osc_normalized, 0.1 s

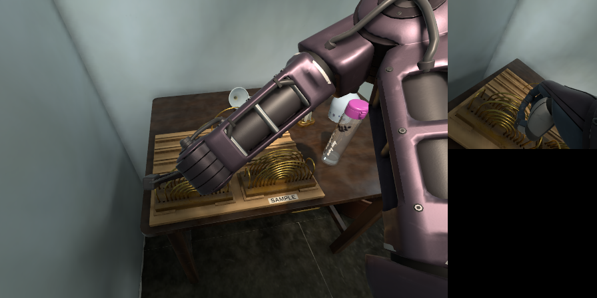R 429 -3 868, 11 11 -99, 99 -3 11, 0, tips 14 32 90, 16 43 92, 6 37 53, -9 35 47, -18 35 42. Base. Head -12 46. Camera 130 -17 1245, 68 -14 -72, -20 -98 0

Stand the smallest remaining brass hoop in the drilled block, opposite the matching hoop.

[-0.001, 0.000, -0.011, 0.000, 0.000, 0.000, 1.00, 0.000, 0.000, 0.000, 0.000, 0.000, 0.000, 0.000, 0.000, 0.000, 0.000, 0.000, 0.000, 0.000, 0.000, 0.000, 0.000, 0.000, 0.000, 0.000, 0.000]
